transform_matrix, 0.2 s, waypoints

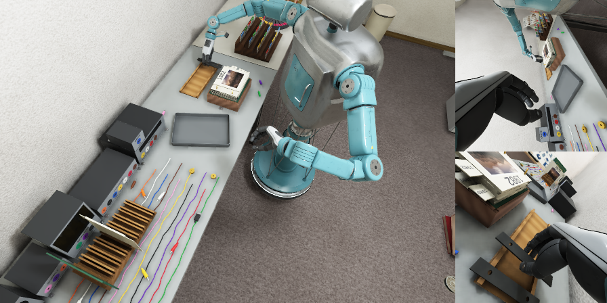R 428 -510 55, 0 0 -100, 67 74 0, 18, tips 15 30 124, 23 63 126, 6 62 125. L 465 290 303, 61 -32 -73, 25 95 -21, 14, tips 15 -32 124, 24 -62 125, 6 -62 126. Base. Camera 779 797 1110, -21 -51 -83, -95 30 5
right matrix: -0.743 0.670 -0.001 0.428 0.670 0.743 -0.002 -0.510 -0.001 -0.002 -1.000 0.055; gripper: 0.018; thumb: 0.015 0.030 0.124; index: 0.023 0.063 0.126; middle: 0.006 0.062 0.125
left matrix: -0.755 0.248 0.608 0.465 0.053 0.946 -0.320 0.290 -0.654 -0.209 -0.727 0.303; gripper: 0.014; thumb: 0.015 -0.032 0.124; index: 0.024 -0.062 0.125; middle: 0.006 -0.062 0.126
base: 0.000 0.000 0.000

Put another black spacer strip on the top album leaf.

right matrix: -0.743 0.669 -0.001 0.427 0.669 0.743 0.001 -0.486 0.001 0.000 -1.000 0.097; gripper: 0.003; thumb: 0.016 0.039 0.121; index: 0.023 0.058 0.124; middle: 0.006 0.057 0.123
left matrix: -0.755 0.248 0.608 0.464 0.053 0.946 -0.320 0.290 -0.654 -0.209 -0.727 0.303; index: 0.024 -0.061 0.125; middle: 0.006 -0.061 0.125
